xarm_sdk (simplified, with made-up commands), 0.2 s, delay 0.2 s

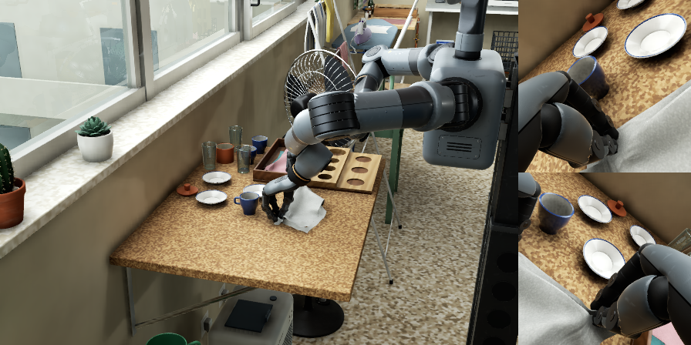R 473 -38 58, -1 6 -100, 100 7 0, 0, tips 16 41 124, 24 52 125, 6 52 125, -13 48 121. L 493 117 18, 0 -5 -100, -100 4 -1, 0, tips 16 -40 124, 24 -51 124, 6 -54 125, -13 -48 121. Base. Camera 91 1618 794, 27 -88 -39, -96 -29 0
right.set_servo_cartesian([473.0, -37.7, 58.1, -179.7, -3.7, 94.0])
right.set_gripper_position(0)
right.move_thumb(15.5, 40.9, 123.8)
right.move_index(23.9, 52.0, 125.4)
right.move_middle(5.6, 52.0, 124.6)
right.move_ring(-12.6, 47.6, 121.0)
left.set_servo_cartesian([493.4, 117.0, 17.7, -179.6, -3.1, -92.3])
left.set_gripper_position(0)
left.move_thumb(16.5, -40.0, 123.8)
left.move_index(23.8, -50.6, 124.3)
left.move_middle(5.6, -54.2, 125.5)
left.move_ring(-12.6, -47.6, 120.7)
base.move(0.0, 0.0, 0.0)

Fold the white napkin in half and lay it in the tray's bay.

right.set_servo_cartesian([473.2, -37.5, 58.1, -179.7, -3.7, 94.0])
right.move_thumb(21.9, 75.3, 106.1)
right.move_index(22.0, 31.3, 115.6)
right.move_middle(5.6, 41.1, 118.8)
right.move_ring(-12.7, 48.3, 120.9)
left.set_servo_cartesian([489.5, 117.5, 15.8, -179.8, -3.1, -92.3])
left.set_gripper_position(4)
left.move_thumb(17.5, -51.3, 120.1)
left.move_index(23.7, -46.1, 122.6)
left.move_middle(5.6, -49.2, 123.4)
left.move_ring(-12.2, -48.1, 120.5)
